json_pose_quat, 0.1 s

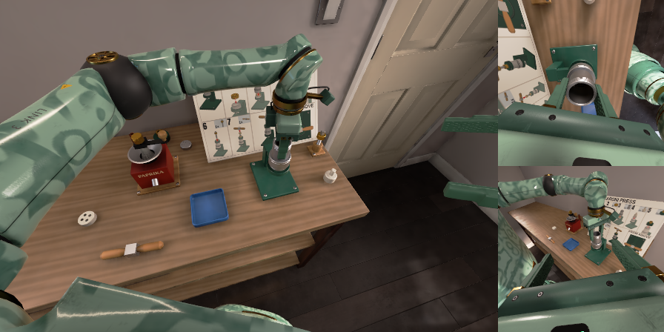R 363 -222 1183, 27 90 -34, 96 -26 9, 110. L 506 3 1008, 0 -1 -100, -99 -16 0, 46. Base. Camera 135 15 1383, 61 12 -78, 19 -98 0
{"right": {"position": [0.363, -0.222, 1.183], "rotation": [0.320, -0.635, -0.516, -0.477], "gripper": 0.110}, "left": {"position": [0.506, 0.003, 1.008], "rotation": [0.002, 0.761, -0.648, 0.004], "gripper": 0.046}, "base": [0.000, 0.000, 0.000]}

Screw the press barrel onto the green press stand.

{"left": {"position": [0.504, 0.001, 1.007], "rotation": [-0.001, 0.585, -0.811, 0.006], "gripper": 0.032}}
